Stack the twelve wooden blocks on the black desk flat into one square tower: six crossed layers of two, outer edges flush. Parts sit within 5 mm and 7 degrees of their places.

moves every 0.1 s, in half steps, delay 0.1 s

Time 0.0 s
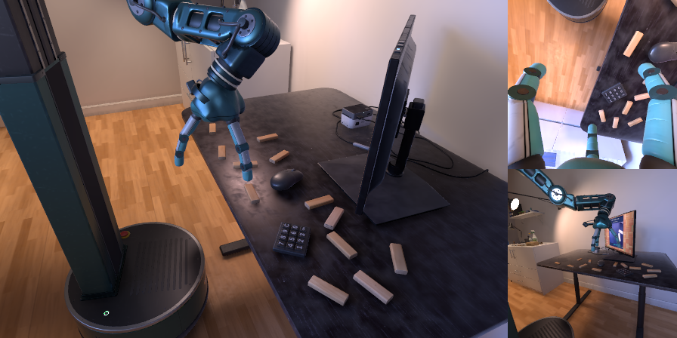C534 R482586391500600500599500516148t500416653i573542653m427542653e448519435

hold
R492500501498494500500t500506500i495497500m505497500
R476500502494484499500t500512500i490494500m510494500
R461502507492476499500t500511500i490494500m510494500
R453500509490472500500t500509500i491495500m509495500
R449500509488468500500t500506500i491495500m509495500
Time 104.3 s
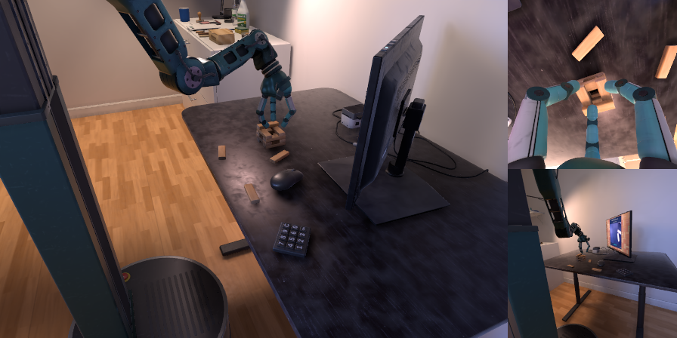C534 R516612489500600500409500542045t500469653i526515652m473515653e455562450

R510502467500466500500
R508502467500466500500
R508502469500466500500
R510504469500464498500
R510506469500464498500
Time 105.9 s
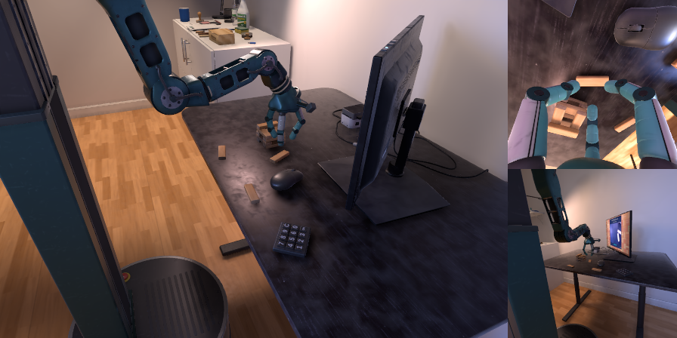C534 R522616471500600500404500471045t500469653i526515652m473515653e448567434

R500564500
R502560502
R500548500
R500532500
R500516500
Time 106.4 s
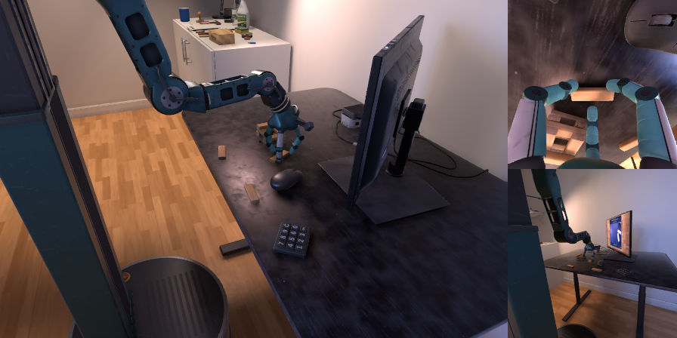C534 R521631472500600500404500471052t500466653i529517652m470517653e447567434

R500504500
R498504500500498500500
Ri501500500
hold
R500504498t500503500i498499501m502499501
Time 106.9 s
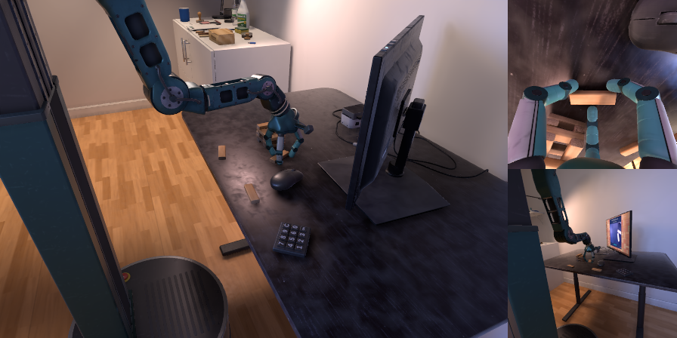C534 R522633472500600500405500470052t500466653i530517652m471517652e448567434

Rt500509500i493496501m507496501
Rt500512500i490494500m510494500
Rt500502499i495497499m505497499
Rt500505498i494496497m507496497
Rt500508497i491495496m510494496
R498498498500502500500
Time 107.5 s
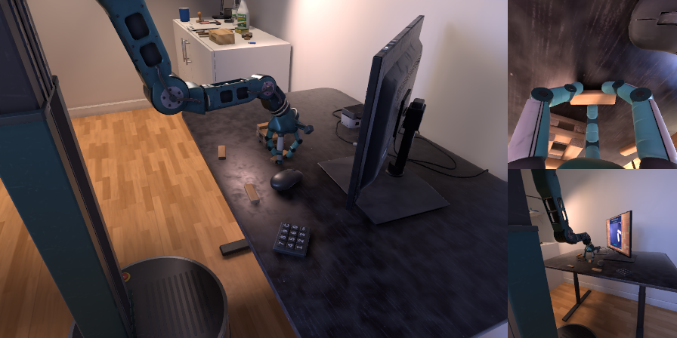C534 R522633472500600500405500470035t500474652i522513652m477513652e448567434

R498470500500504500500t500505499
R498438506500510500500i496498500
R497418522500522500500i498499500
R493416543500532500500
R488432567500536500500
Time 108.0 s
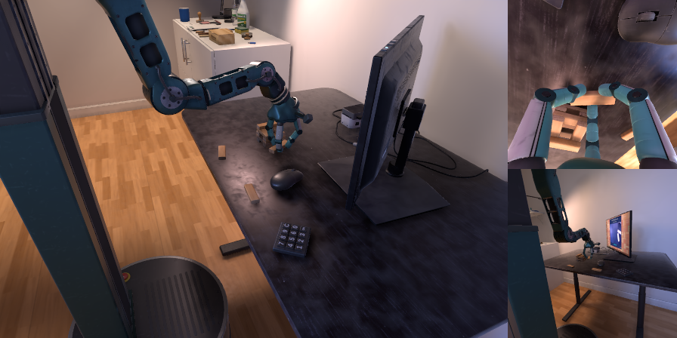C534 R521622474500600501402500479028t500480651i518510651m477513652e447567435

R485458583498536502500i497500499
R489490573498532502500i497500499
R491512553500524500500i497501499
R496512526500512500500i497501499
Ri496501499
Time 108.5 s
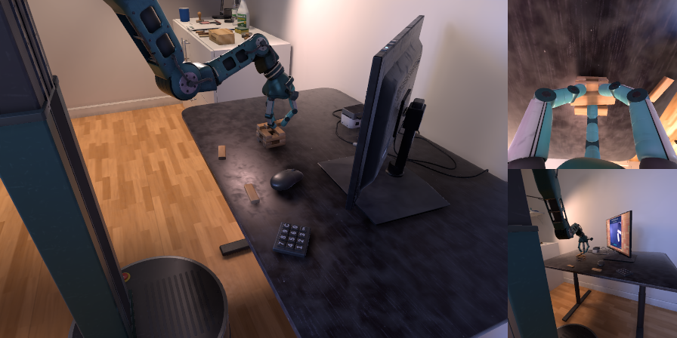C534 R518614491500600500400500509028t500480651i518510651m477513652e453563447

Ri496501499
Ri496502499
R500504500i496502499
R500518500i497502499m510494496
R498530498t499502499i497502499
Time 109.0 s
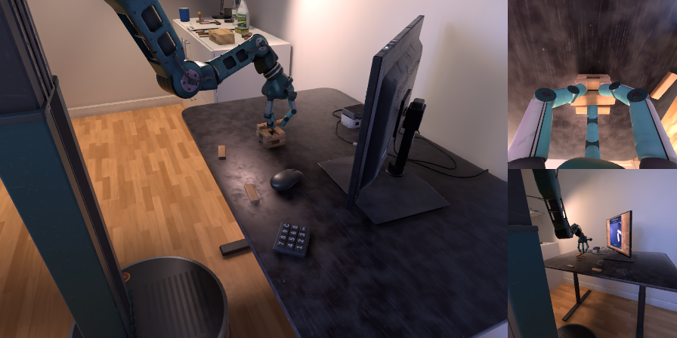C534 R518614492500600500401500510028t500480651i518510651m477513652e453563448

R500530498i497503500
R500522500i497503500
R500512500i497503500
Ri496502500
R500500500i496502500
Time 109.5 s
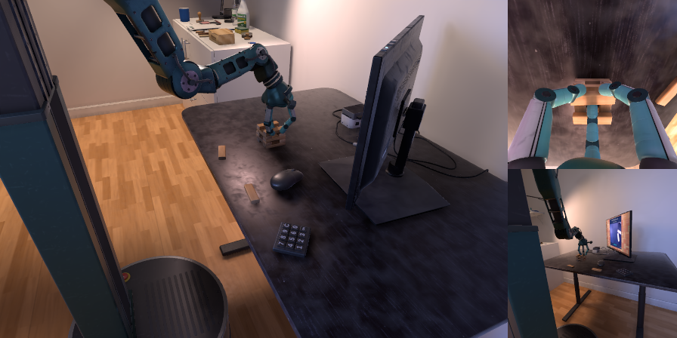C534 R518621492500600500401500510028t500480651i518510651m478513652e453563447

Ri496503500
Rt500501500i497502499m508495497
Ri499501500m503498499
R500500500500502500500t500499500i501500500m499500500
Rt500499500i501501500m499501500
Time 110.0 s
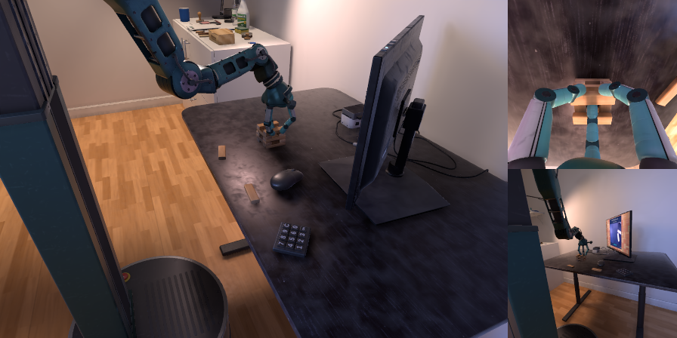C534 R518621492500600500401500510029t500479651i518510651m477513652e453563447

Rt500498500i502501500m499501500
Rt500497500i503502500m499501500
Rt500493500i506504500m496503499
Rt500493501i506504501m496502500
Rt500494501i505503501m498501500
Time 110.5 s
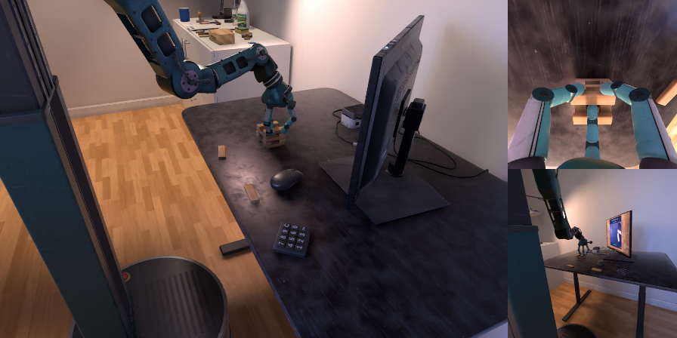C534 R518621492500600500401500511036t500475651i521512651m474515653e453563448

Ri503502501
R500496498t500498500
R497478486500502500500
R492460466500508500500t500499500i501501500
R482468435500518500500
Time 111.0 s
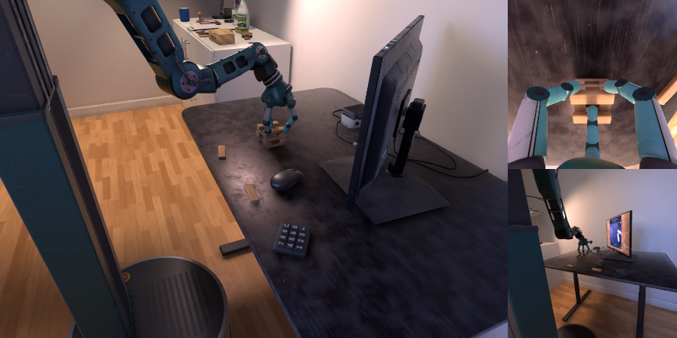C534 R518619491500600500401500512046t500469652i526515652m472516652e453563447

R474486405500526502500
R471500394500528502500
R471504394500530500500
R469506394498530500500
R471506394498530500500
